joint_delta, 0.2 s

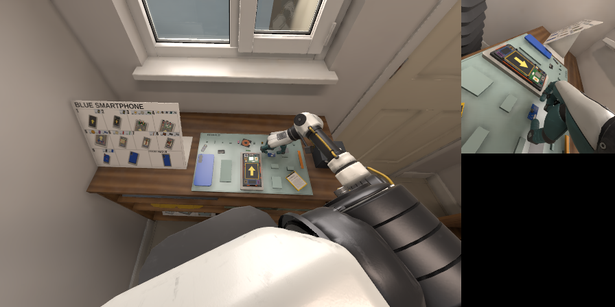R joints 0 46 90 83 -74 -71, 379 -383 30, 2 5 -100, 42 91 5, 26, tips 16 19 107, 16 75 108, 6 44 74, -10 40 66, -22 39 59. Torso joints 380. Base. Camera 64 -34 708, 49 -21 -85, -39 -92 0

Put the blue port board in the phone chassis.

R503496490499500491501t500500500i500500500m500500500r500500499l500500500 B500500500
